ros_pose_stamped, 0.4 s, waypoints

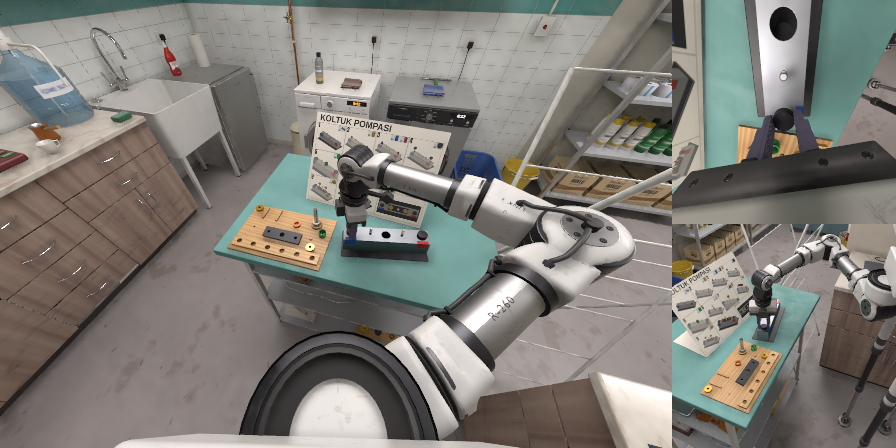R 669 -33 953, 0 0 -100, -98 -17 0, 27. Camera 248 2 1455, 66 1 -75, 2 -100 0
pose: {position: {x: 0.6695, y: -0.0333, z: 0.9533}, orientation: {x: -0.766, y: 0.643, z: -0.001, w: 0.001}}
gripper: {position: 0.0273}

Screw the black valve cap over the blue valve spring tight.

pose: {position: {x: 0.6698, y: -0.0331, z: 0.9533}, orientation: {x: -0.581, y: 0.814, z: 0.000, w: 0.003}}
gripper: {position: 0.0005}
